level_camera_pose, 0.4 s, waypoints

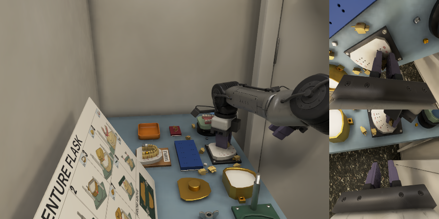R 342 402 763, -56 82 13, -7 -20 98, 21. L 190 468 813, 1 100 1, 58 -1 82, 14. Base. Camera 501, 0 39 92, 100 1 0
R585600441444582513493480598021 L547617453501600501558499582014 B500500500

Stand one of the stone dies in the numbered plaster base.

L547618453500600501558499581008
